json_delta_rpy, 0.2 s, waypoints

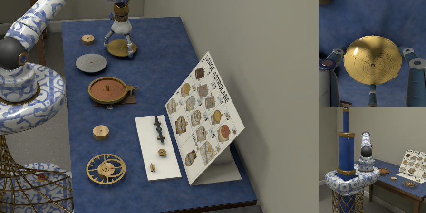R 498 407 30, 1 0 -100, 100 -8 1, 133, tips 0 -74 148, 65 36 148, -65 37 147. Base. Camera 265 -1357 1266, 18 72 -67, 98 -19 6

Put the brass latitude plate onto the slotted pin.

{"arm": {"position": {"x": -0.3, "y": -0.3, "z": 16.9}, "rotation": {"roll": 0.0, "pitch": -0.1, "yaw": 0.0}, "grip": 0.83, "thumb": {"thumb_x": 0.0, "thumb_y": 9.7, "thumb_z": 2.2}, "index": {"index_x": -15.4, "index_y": -7.9, "index_z": 3.5}, "middle": {"middle_x": 15.4, "middle_y": -8.4, "middle_z": 3.6}}}
